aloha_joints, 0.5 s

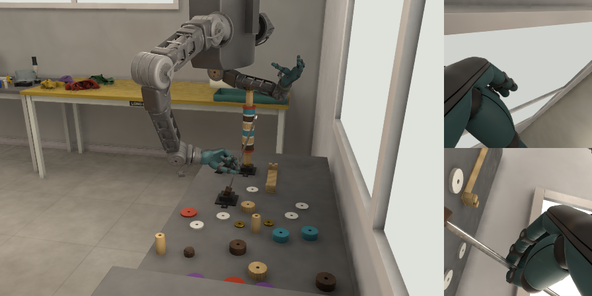R joints 1 77 -96 107 -116 -69 81, 198 -312 147, 94 -4 -34, 10 98 17, 2, tips 15 37 124, 25 55 125, 6 55 125, -10 43 56. L joints -52 5 6 134 149 -71 -20, 207 154 492, -18 -76 63, -96 -2 -29, 96, tips 15 12 123, 21 -106 124, 4 -106 125, -13 -107 122. Torso joints 497. Base. Camera 755 -1450 695, -45 83 -34, 88 48 1
[-0.916, 0.089, 0.105, 2.338, 2.594, -1.243, -0.350, 1.00, 0.015, 0.012, 0.123, 0.021, -0.106, 0.124, 0.004, -0.106, 0.125, -0.013, -0.107, 0.122, 0.017, 1.347, -1.673, 1.870, -2.032, -1.206, 1.407, 0.02, 0.015, 0.037, 0.124, 0.025, 0.055, 0.125, 0.006, 0.055, 0.125, -0.010, 0.043, 0.056, 0.497, 0.000, 0.000, 0.000]

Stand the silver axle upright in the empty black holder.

[-0.915, 0.089, 0.105, 2.337, 2.595, -1.244, -0.351, 1.00, 0.015, 0.012, 0.123, 0.021, -0.106, 0.124, 0.004, -0.106, 0.125, -0.013, -0.107, 0.122, -0.017, 1.299, -1.675, 1.831, -2.055, -1.289, 1.280, 0.00, 0.018, 0.056, 0.117, 0.022, 0.045, 0.121, 0.005, 0.044, 0.119, -0.010, 0.043, 0.056, 0.497, 0.000, 0.000, 0.000]
